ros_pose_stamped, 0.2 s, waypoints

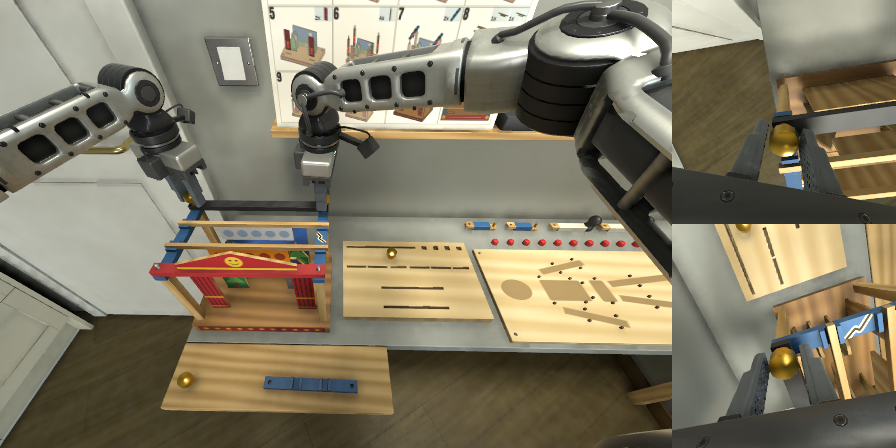R 517 -32 242, 0 0 -100, -97 23 0, 32. L 554 237 241, 0 0 -100, -49 -87 0, 32. Base. Head -7 47. Camera 119 -10 593, 68 -8 -73, -12 -99 0
right_pose: {position: {x: 0.5174, y: -0.0316, z: 0.2420}, orientation: {x: 0.620, y: -0.785, z: -0.001, w: 0.000}}
right_gripper: {position: 0.0317}
left_pose: {position: {x: 0.5544, y: 0.2365, z: 0.2406}, orientation: {x: 0.967, y: -0.256, z: 0.000, w: 0.000}}
left_gripper: {position: 0.0316}
base: {forward: 0.0000, left: 0.0000, turn_left: 0.000}
head: {pan: -0.121, tilt: 0.821}

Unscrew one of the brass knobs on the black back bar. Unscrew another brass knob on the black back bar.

right_pose: {position: {x: 0.5175, y: -0.0318, z: 0.2418}, orientation: {x: 0.540, y: -0.842, z: -0.001, w: 0.000}}
right_gripper: {position: 0.0187}
left_pose: {position: {x: 0.5542, y: 0.2368, z: 0.2404}, orientation: {x: 0.929, y: -0.370, z: 0.000, w: 0.000}}
left_gripper: {position: 0.0186}
base: {forward: -0.0001, left: 0.0000, turn_left: 0.000}
head: {pan: -0.133, tilt: 0.821}
